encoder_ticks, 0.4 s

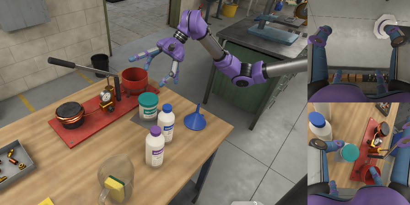R joints 42 30 93 87 -122 116, 735 -386 250, 56 25 -79, 41 -91 0, 120, tips 0 -70 179, 146 0 158, 0 70 179, -146 0 158. L joints -1 137 118 156 -81 133, 444 406 299, 0 0 -100, 0 -100 0, 195, tips 0 110 179, 110 0 179, 0 -110 179, -110 0 179. Camera 799 361 747, -7 -75 -66, -100 7 3
2530,2391,3103,3038,660,3371,120,0,-70,179,146,0,158,0,70,179,-146,0,158,2033,3608,3388,3827,1123,3563,195,0,110,179,110,0,179,0,-110,179,-110,0,179

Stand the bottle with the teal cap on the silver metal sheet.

2550,2398,3106,3070,623,3401,121,0,-70,179,146,0,158,0,71,179,-146,0,158,2033,3608,3388,3827,1123,3563,195,0,110,179,110,0,179,0,-110,179,-110,0,179
